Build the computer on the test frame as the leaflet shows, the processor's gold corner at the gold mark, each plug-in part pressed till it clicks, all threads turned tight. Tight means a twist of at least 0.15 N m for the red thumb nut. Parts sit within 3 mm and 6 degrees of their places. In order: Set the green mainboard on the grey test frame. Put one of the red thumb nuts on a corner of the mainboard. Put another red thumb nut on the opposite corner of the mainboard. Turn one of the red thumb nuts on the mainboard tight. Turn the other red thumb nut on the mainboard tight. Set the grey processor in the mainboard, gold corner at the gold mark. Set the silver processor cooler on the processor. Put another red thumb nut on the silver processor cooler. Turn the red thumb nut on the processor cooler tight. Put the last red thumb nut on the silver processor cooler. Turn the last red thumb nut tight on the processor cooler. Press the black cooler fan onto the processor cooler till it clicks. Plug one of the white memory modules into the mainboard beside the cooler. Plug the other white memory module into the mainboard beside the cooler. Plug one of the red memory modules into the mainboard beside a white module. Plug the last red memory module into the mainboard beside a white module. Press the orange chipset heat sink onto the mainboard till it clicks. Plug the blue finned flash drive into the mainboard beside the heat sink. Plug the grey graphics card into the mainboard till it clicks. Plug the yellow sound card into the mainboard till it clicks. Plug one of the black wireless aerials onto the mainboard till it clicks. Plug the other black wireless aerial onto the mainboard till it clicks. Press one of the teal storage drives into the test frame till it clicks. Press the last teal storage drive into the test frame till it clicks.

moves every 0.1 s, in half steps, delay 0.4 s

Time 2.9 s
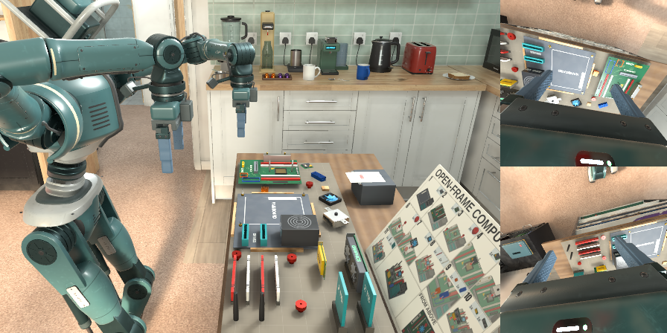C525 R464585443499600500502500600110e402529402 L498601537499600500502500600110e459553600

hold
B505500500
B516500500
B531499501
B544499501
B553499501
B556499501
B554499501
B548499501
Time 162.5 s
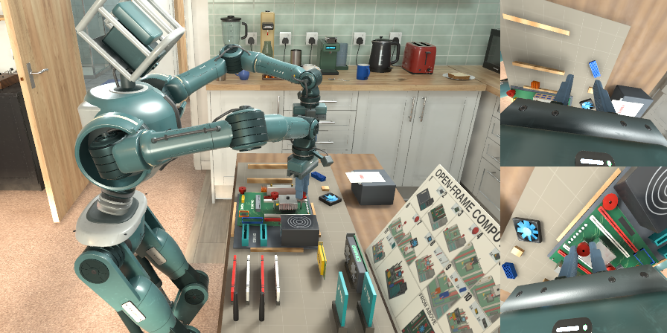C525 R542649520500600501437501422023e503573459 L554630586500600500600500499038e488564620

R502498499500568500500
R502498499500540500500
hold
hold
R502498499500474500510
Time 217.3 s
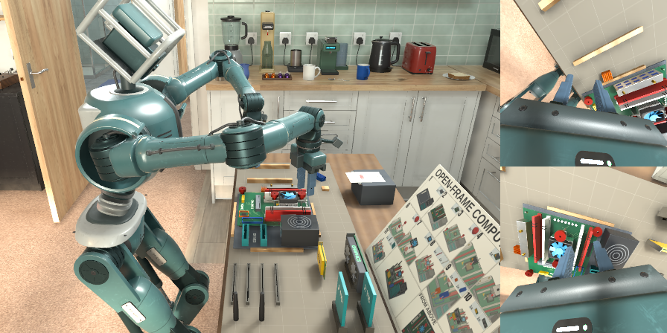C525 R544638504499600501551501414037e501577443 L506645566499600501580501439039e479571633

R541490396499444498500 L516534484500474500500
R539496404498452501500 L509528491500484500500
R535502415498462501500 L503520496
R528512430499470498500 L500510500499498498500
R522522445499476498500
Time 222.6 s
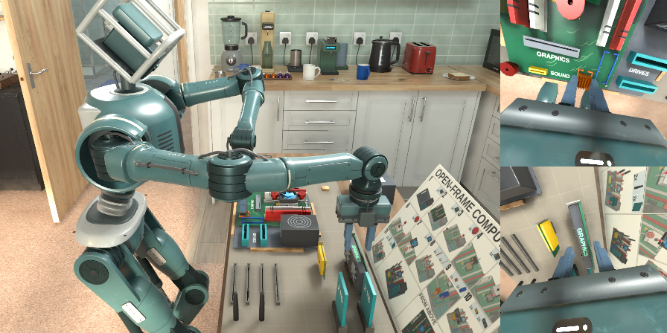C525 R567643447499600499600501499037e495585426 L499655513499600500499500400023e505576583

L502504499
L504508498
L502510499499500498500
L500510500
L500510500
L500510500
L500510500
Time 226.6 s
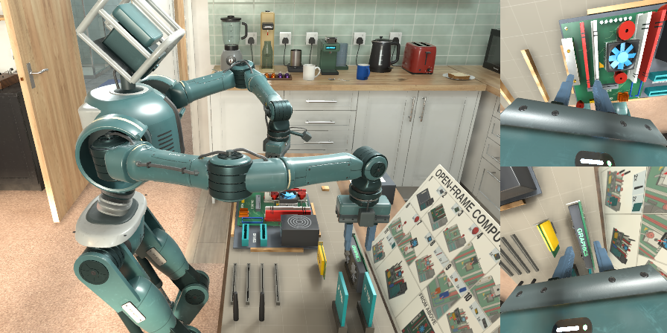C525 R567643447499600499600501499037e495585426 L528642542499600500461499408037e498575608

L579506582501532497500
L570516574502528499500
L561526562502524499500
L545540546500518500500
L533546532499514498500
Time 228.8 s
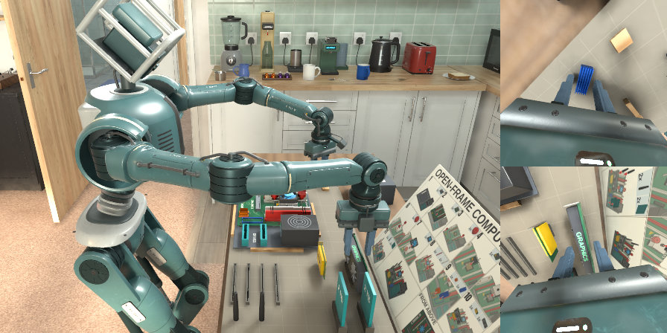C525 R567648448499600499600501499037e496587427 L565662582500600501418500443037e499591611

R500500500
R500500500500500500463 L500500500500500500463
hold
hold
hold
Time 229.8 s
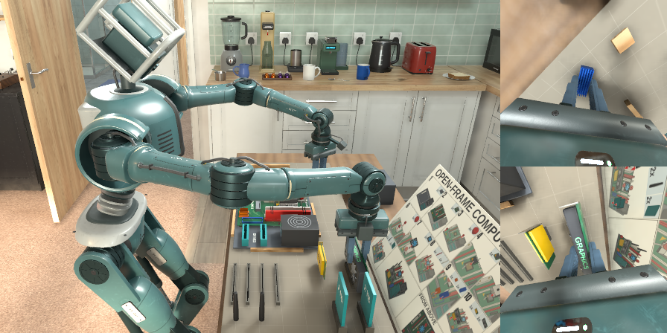C525 R567653448499600499600501499021e496589427 L565663582499600500418499443021e499592611

L491442487500492500500
L469426460500486500500
L447426433500478500500
L434444413500470500500e493456504
L426470402499468503500e500466491
L422484395499464503500
L422488395498462501500
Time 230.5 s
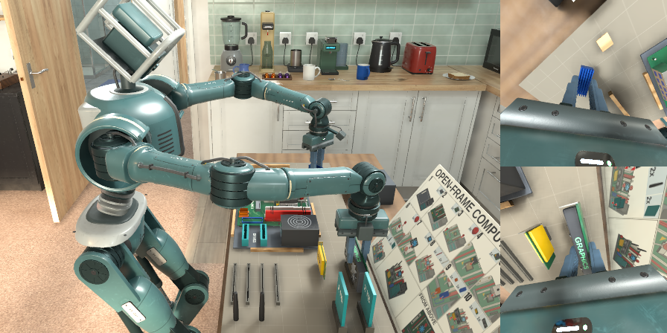C525 R567653448499600499600501499021e496589427 L560650576500600500423500436021e497586613

L422488395498462501500
L420488395500460500500
L420488395501460502500
L423490396499462503500
L425492400498464501500e515478431
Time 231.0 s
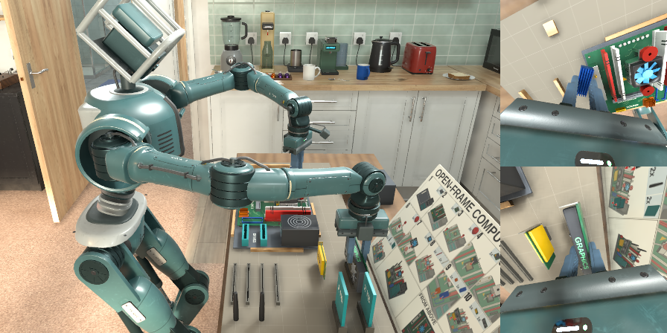C525 R567653448499600499600501499021e496590427 L539643548500600500448500415021e498577610

L427494403498466501500e512478425
L435506415500472500500
L446520427500478500500
L460538447498484501500
L474550464498488501500
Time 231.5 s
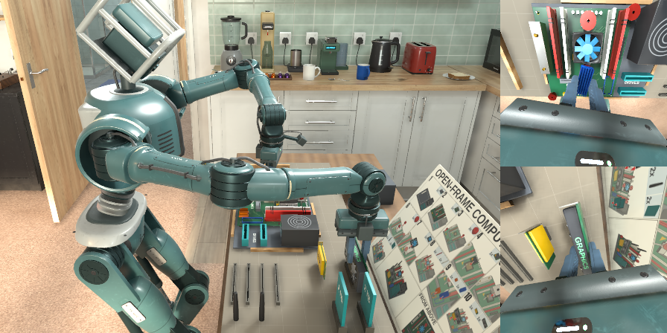C525 R567653448499600499600501499021e496590427 L518640520499600500481500402021e502572594

L487552480500492500500
L496544493
L500530500
L501520502
hold
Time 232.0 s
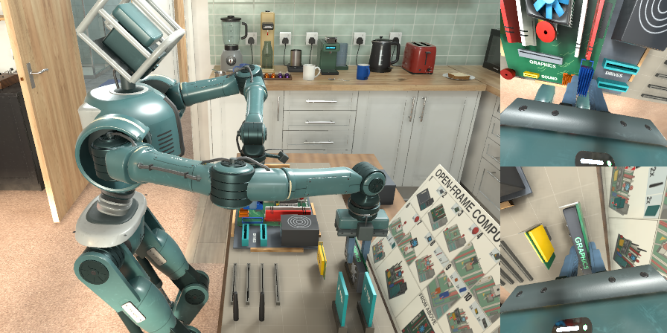C525 R567653448499600499600501499021e496590427 L506648504499600500498500400021e504573577

L500502500
hold
hold
hold
hold
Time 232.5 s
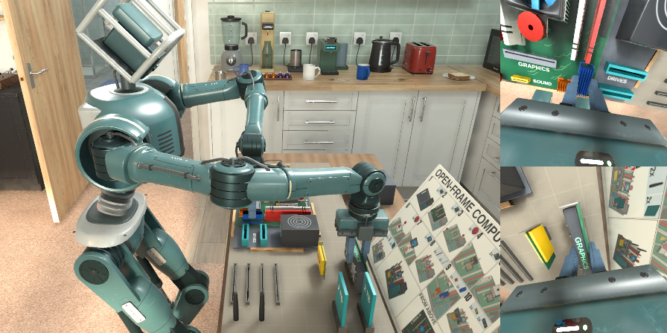C525 R567653448499600499600501499021e496590427 L506655504499600500499500400021e505577575

hold
L500502500
L500508500
L500512500497500499500
L500510500
L501510502500500500500
L500510500
L500510500
L500512500
L500518500
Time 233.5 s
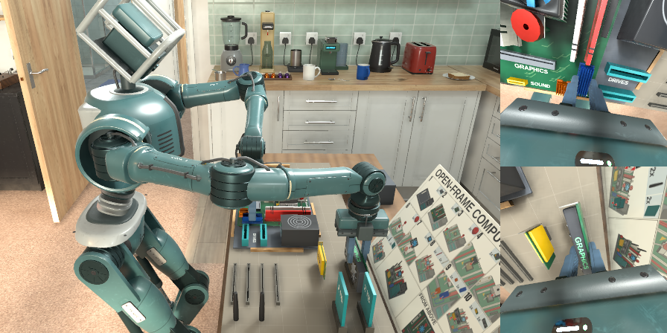C525 R567653448499600499600501499021e496590427 L506657504499600500499500400021e505579575

L500522500
L500528500
L498532501
R502502499 L502500499
L502500499
hold
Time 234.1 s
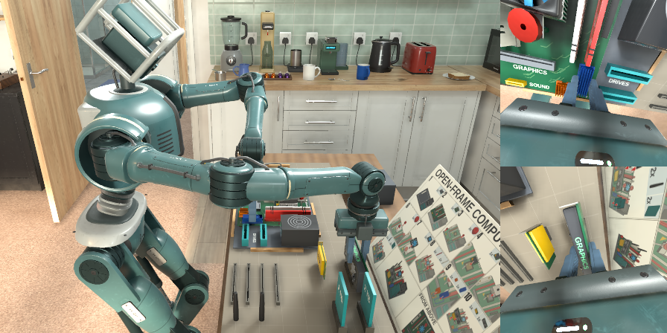C525 R567653448499600499600501499021e496590427 L506658504500600500499500400021e505579575

hold
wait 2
L500498500
L500496500
hold
hold
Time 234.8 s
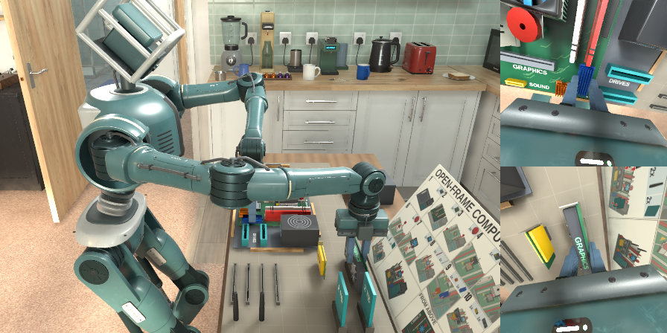C525 R567653448499600499600501499021e496590427 L506658504499600500499500400021e506579575

L500500500
hold
hold
hold
L500500500500500500510
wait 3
R500492500 L500490500
R499470503 L499468503
R492442514 L495448521
R473422538 L489440559
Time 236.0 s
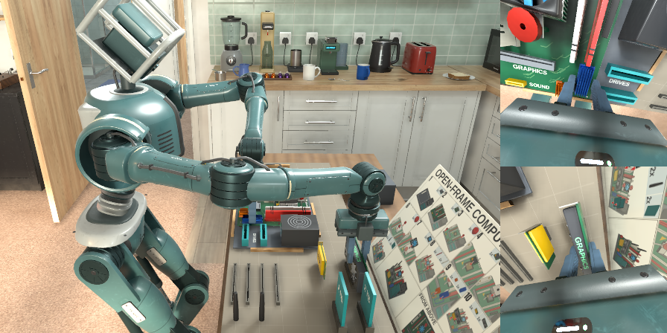C525 R567653448499600499600501499021e496590427 L506658504499600500499500400031e506579575

R454422562 L481446590
R439446581 L478456606
R431470595 L476466611
R429486596 L477472613
R428490598 L476472615
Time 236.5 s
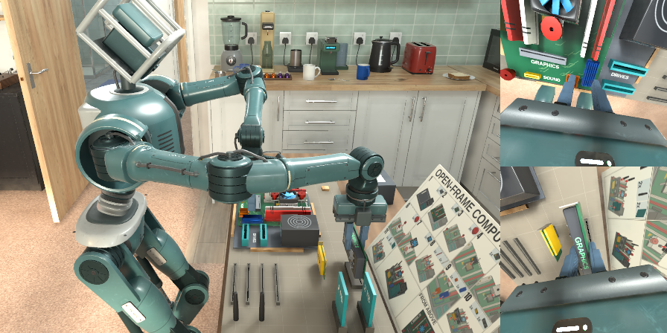C525 R565642451499600499600501499021e495584425 L505648510500600500499500400031e504573582

R428492598 L475472614
R427492599e513484527 L477472613e421498605
R427492599e515482535 L477472613
R426492598e517484543 L476472615
R427492597e519486551 L477474613
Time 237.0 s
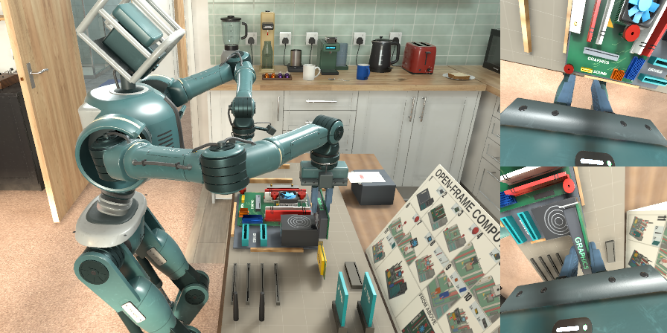C525 R546633476499600499600501499021e493579424 L499638540500600499499499400031e494568614

R429494596e519490556 L478474614
R435498590e517488561 L478474614
R439506581 L478482610
R447518570 L478494598
R458530557 L485506577
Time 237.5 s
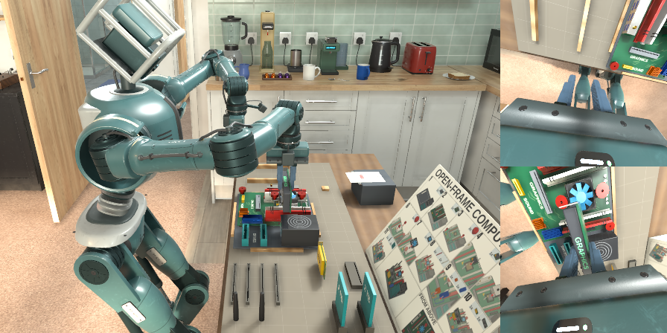C525 R526632503499600499600501499021e497575434 L493630571500600499499499400031e467572642

R470542541 L493516549
R482546526 L497520524
R491542512
R497534504
R500524500 L500500500
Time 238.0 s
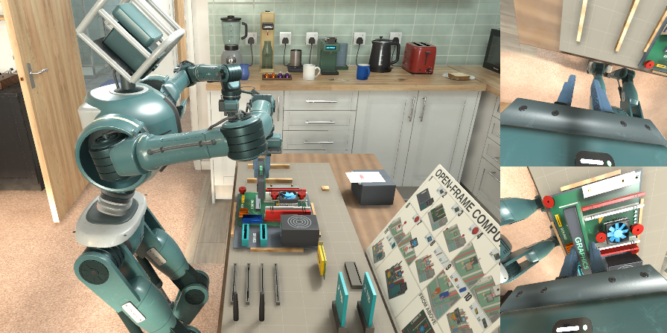C525 R511635524500600499600500499021e502574450 L487627598500600499499499400031e439586654

R500514500
hold
hold
hold
hold
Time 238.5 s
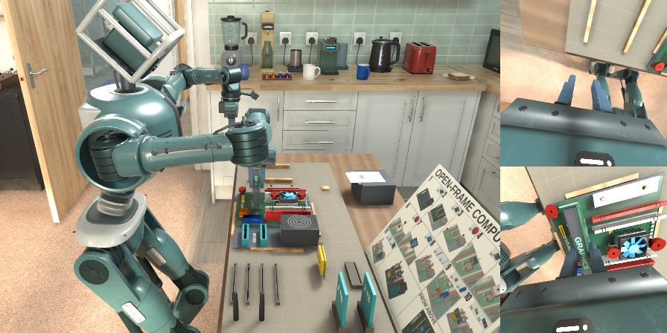C525 R508646528499600499600501499021e503579454 L487630602500600500499500400031e436588654

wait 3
R500500500
R499502498
R499504498
R499506498
R501508497
R500508496
R500508496498500501500
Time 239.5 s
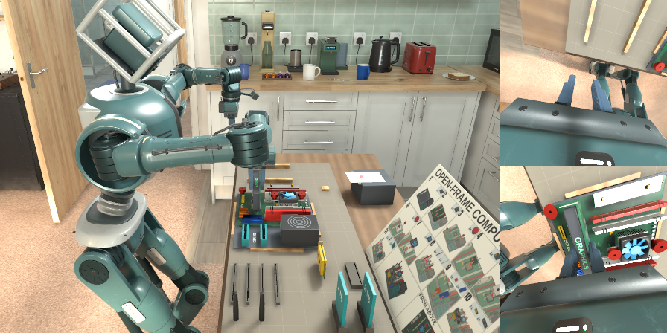C525 R508647528499600499600501499021e503580454 L487630602500600500499500400031e436588654

R500508500
R499508503
R501510502
R500512500
R501516497
